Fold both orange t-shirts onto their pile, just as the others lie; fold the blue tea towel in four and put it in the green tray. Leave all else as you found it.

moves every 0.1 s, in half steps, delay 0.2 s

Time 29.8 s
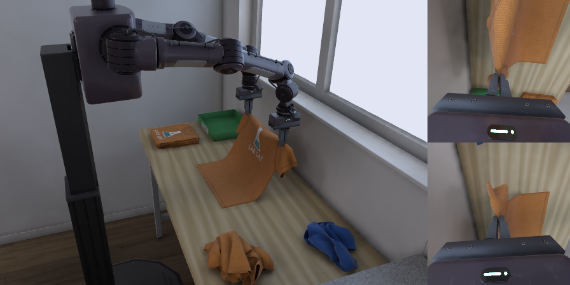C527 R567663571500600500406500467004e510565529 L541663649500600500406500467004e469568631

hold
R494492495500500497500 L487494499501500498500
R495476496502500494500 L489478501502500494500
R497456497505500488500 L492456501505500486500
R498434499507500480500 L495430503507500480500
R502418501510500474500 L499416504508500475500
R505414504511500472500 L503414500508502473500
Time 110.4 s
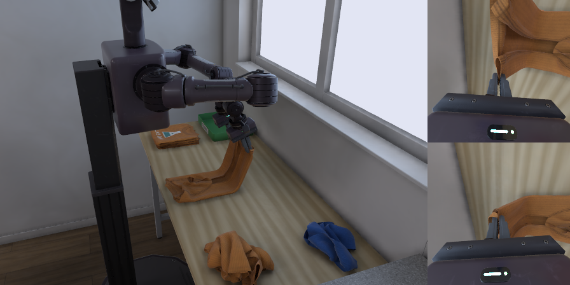C527 R537676584532594512412534466003e535585510 L523676619531594513412533466005e467600674

hold
hold
R499500502
hold
hold
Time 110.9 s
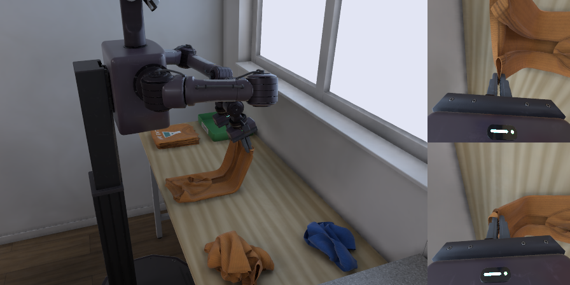C527 R537676584531594512412534466003e535585510 L523676619531594513412534466005e467600674

hold
hold
B495500500
B483500500
B468500500
B455500500
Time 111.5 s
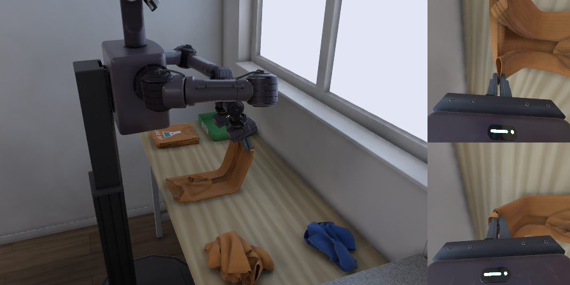C527 R536676584531594512412533466003e533585509 L522676619531594513412533466005e464600673

B448500500
B446500500
B451500500
B461500500
B476500500
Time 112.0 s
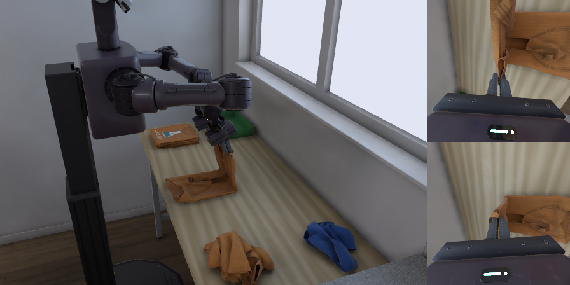C527 R513675575532594512413534466003e513585502 L499675610532594513412534466005e445600665

B491500500
hold
hold
hold
hold
